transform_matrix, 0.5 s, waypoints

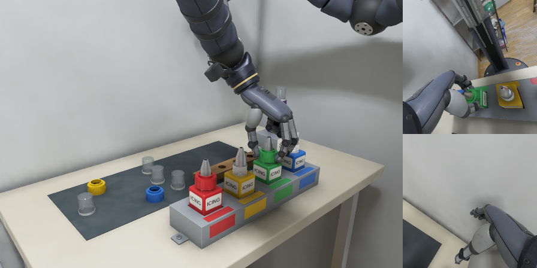R 681 -190 313, 0 0 -100, 100 0 0, 96, tips 15 -12 123, 21 106 124, 4 106 125, -13 107 122, -28 104 102. L 389 -47 99, 0 0 -100, 94 35 0, 29, tips 21 -25 124, 23 -70 125, 5 -69 125, -10 -43 56, -22 -42 51. Camera 21 504 374, 67 -66 -34, -70 -72 0
right matrix: 0.001 1.000 -0.001 0.681 1.000 -0.001 0.000 -0.190 0.000 -0.001 -1.000 0.313; gripper: 0.096; thumb: 0.015 -0.012 0.123; index: 0.021 0.106 0.124; middle: 0.004 0.106 0.125; ring: -0.013 0.107 0.122; little: -0.028 0.104 0.102
left matrix: -0.351 0.936 -0.002 0.389 0.936 0.351 0.002 -0.047 0.002 -0.001 -1.000 0.099; gripper: 0.029; thumb: 0.021 -0.025 0.124; index: 0.023 -0.070 0.125; middle: 0.005 -0.069 0.125; ring: -0.010 -0.043 0.056; little: -0.022 -0.042 0.051

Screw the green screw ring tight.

right matrix: 0.001 1.000 -0.001 0.681 1.000 -0.001 0.000 -0.190 0.000 -0.001 -1.000 0.314
left matrix: -0.290 0.957 -0.002 0.389 0.957 0.290 -0.002 -0.048 -0.001 -0.003 -1.000 0.100; gripper: 0.014; thumb: 0.011 -0.045 0.118; index: 0.022 -0.058 0.122; middle: 0.006 -0.059 0.122; ring: -0.011 -0.042 0.056; little: -0.021 -0.042 0.051
